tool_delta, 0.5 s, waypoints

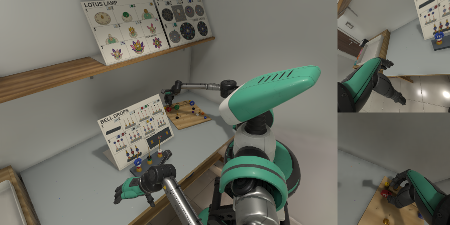R 0 805 1296, -1 100 1, -44 -1 90, 26, tips 15 26 124, 24 67 125, 6 68 125, -10 40 66, -22 39 60. L -112 652 411, 1 100 -1, 95 -1 -31, 96, tips 15 12 123, 21 -106 124, 4 -106 125, -13 -107 122, -28 -104 102. Base. Camera 883, 0 56 83, 100 0 0

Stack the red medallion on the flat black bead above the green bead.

R500499535500500502500t500500500r500500499l500500500 L500500500
